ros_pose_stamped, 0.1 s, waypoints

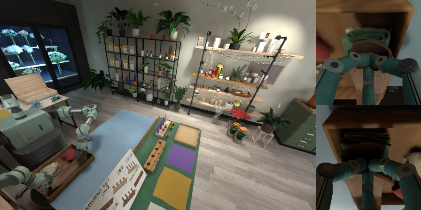R 505 -174 96, 0 29 -96, -86 48 15, 5, tips 0 -11 145, 8 4 144, -10 5 144. L 508 77 96, 0 -30 -96, 87 47 -15, 2, tips 0 9 145, 7 -1 144, -10 -5 145. Base. Camera 1316 -275 1039, -31 80 -51, 92 40 6
right_pose: {position: {x: 0.5051, y: -0.1742, z: 0.0964}, orientation: {x: -0.492, y: 0.858, z: 0.127, w: 0.075}}
right_gripper: {position: 0.0047}
right_thumb: {thumb_x: 0.0000, thumb_y: -0.0111, thumb_z: 0.1445}
right_index: {index_x: 0.0079, index_y: 0.0042, index_z: 0.1436}
right_middle: {middle_x: -0.0100, middle_y: 0.0045, middle_z: 0.1445}
left_pose: {position: {x: 0.5082, y: 0.0772, z: 0.0957}, orientation: {x: 0.499, y: 0.854, z: -0.129, w: 0.075}}
left_gripper: {position: 0.0020}
left_thumb: {thumb_x: 0.0000, thumb_y: 0.0090, thumb_z: 0.1445}
left_index: {index_x: 0.0069, index_y: -0.0010, index_z: 0.1441}
left_middle: {middle_x: -0.0097, middle_y: -0.0053, middle_z: 0.1455}
base: {forward: 0.0000, left: 0.0000, turn_left: 0.000}

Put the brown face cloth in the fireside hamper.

right_pose: {position: {x: 0.5049, y: -0.1743, z: 0.0864}, orientation: {x: -0.495, y: 0.856, z: 0.128, w: 0.075}}
right_gripper: {position: 0.0000}
right_thumb: {thumb_x: 0.0000, thumb_y: -0.0082, thumb_z: 0.1432}
right_index: {index_x: 0.0037, index_y: 0.0021, index_z: 0.1414}
right_middle: {middle_x: -0.0049, middle_y: 0.0024, middle_z: 0.1413}
left_pose: {position: {x: 0.5079, y: 0.0768, z: 0.0861}, orientation: {x: 0.495, y: 0.856, z: -0.129, w: 0.076}}
left_gripper: {position: 0.0000}
left_thumb: {thumb_x: 0.0000, thumb_y: 0.0057, thumb_z: 0.1427}
left_index: {index_x: 0.0017, index_y: -0.0007, index_z: 0.1417}
left_middle: {middle_x: -0.0016, middle_y: -0.0009, middle_z: 0.1413}
base: {forward: -0.0001, left: -0.0006, turn_left: 0.000}
